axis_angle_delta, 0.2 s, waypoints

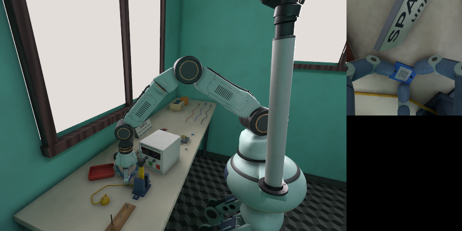R 463 276 779, 0 0 -100, -100 -8 0, 32, tips 0 -24 131, 21 11 132, -21 11 132. Base. Camera 35 777 1343, 36 -86 -36, -91 -40 4

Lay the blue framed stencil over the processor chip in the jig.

position: 0.0 0.3 1.0; rotation: 0.04 0.82 -0.57 0.1; gripper: 1.7; thumb: 0.0 0.1 0.0; index: -0.4 -0.1 -0.2; middle: 0.5 -0.1 -0.2
